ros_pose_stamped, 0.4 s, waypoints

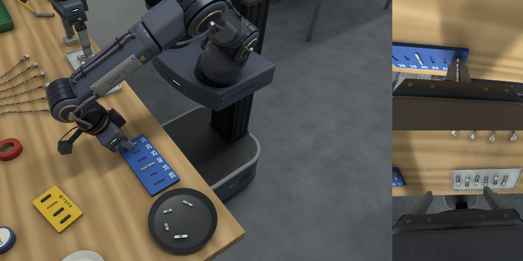R 445 5 991, 0 0 -100, 0 -100 0, 110. L 467 264 825, -44 0 -90, -1 -100 0, 5. Camera 632 780 1431, -41 -54 -74, -80 60 0
right_pose: {position: {x: 0.4454, y: 0.0047, z: 0.9905}, orientation: {x: 1.000, y: 0.000, z: -0.001, w: 0.001}}
right_gripper: {position: 0.1100}
left_pose: {position: {x: 0.4671, y: 0.2640, z: 0.8252}, orientation: {x: 0.975, y: -0.005, z: -0.224, w: 0.001}}
left_gripper: {position: 0.0046}

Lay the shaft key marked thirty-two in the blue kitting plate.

right_pose: {position: {x: 0.4453, y: 0.0048, z: 0.9907}, orientation: {x: 1.000, y: 0.000, z: -0.001, w: 0.000}}
left_pose: {position: {x: 0.4674, y: 0.2638, z: 0.8263}, orientation: {x: 0.975, y: -0.005, z: -0.224, w: 0.001}}
left_gripper: {position: 0.0146}
